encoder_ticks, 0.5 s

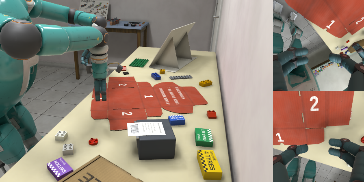R joints 76 64 -69 110 85 -79 149, 437 -194 91, 0 7 -100, 4 -100 -7, 43, tips 0 -31 129, 12 29 131, -12 29 131. L joints 59 62 -52 114 -72 65 -2, 364 82 133, -21 -63 -74, 63 -67 39, 43, tips 0 31 130, 12 -29 131, -12 -29 131. Torso joints 471. Base. Camera 505 -1075 498, 7 91 -40, 100 -7 1
2910,2773,1259,3295,3009,1153,3747,43,0,-31,129,12,29,131,-12,29,131,2719,2756,1457,3341,1231,2784,2030,43,0,31,130,12,-29,131,-12,-29,131,471,0,0,2048

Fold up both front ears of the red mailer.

2909,2773,1259,3294,3010,1154,3747,43,0,-31,130,12,29,131,-12,29,131,2792,2697,1410,3325,999,2966,1896,43,0,31,130,12,-29,131,-12,-29,131,472,0,0,2048
